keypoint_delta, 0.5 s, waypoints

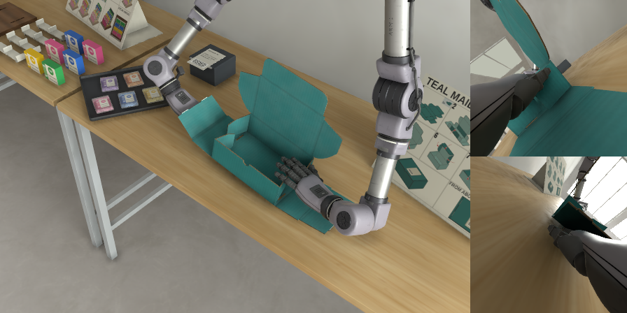R -121 1097 1343, 11 99 -9, 77 -14 -62, 29, tips 55 104 74, 30 143 97, 5 153 102, -20 145 97, -44 122 85. L 179 1098 1057, -39 80 47, 41 60 -69, 30, tips 57 -103 74, 30 -143 98, 5 -154 102, -20 -145 98, -44 -123 85. Base. Camera 1915, 0 67 74, 100 0 0

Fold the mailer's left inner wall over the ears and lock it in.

R468517533504500497497502503t500500500i500500500m500500500r500500500l500500500 L490511517502497503513519482t487496499i499504502m500500500r500501500l502509508 B500500500
